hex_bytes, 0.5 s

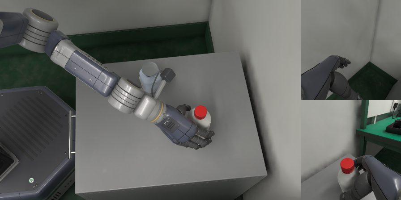R 90 853 315, 52 78 36, 57 0 -82, 82, tips 15 -2 124, 21 94 125, 4 96 125, -12 96 122, -28 97 106. L -369 680 724, 48 87 -13, -29 2 -96, 96, tips 15 12 123, 21 -106 124, 4 -106 125, -13 -107 122, -28 -104 102. Camera 952, -4 91 41, 100 5 0

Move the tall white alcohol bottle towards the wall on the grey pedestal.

8008008008008008005CC8018478008007BC7F880178880180176D80080276481D800800800800800800000800800800800800800800800800800800800800800800
